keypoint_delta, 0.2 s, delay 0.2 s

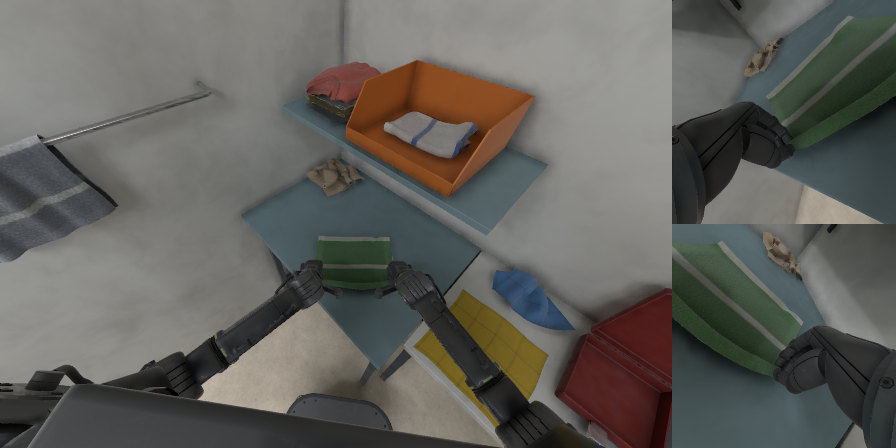R 169 688 341, 0 100 6, 2 -6 100, 1, tips 14 35 102, 18 50 105, 3 49 104, -11 46 102, -23 47 92. L -55 688 345, 0 100 6, -2 6 -100, 0, tips 14 -36 102, 17 -51 105, 4 -48 104, -11 -45 102, -23 -46 92. Base. Head 7 50. Camera 1503, 0 77 64, 100 0 0

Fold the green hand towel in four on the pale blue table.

R500454503502497545502492535t500509496i499491497m500498499r500500500l500500500 L500454505500497543500492533t500490496i500511497m501503499r500501500l500501500 B500500500 E500500
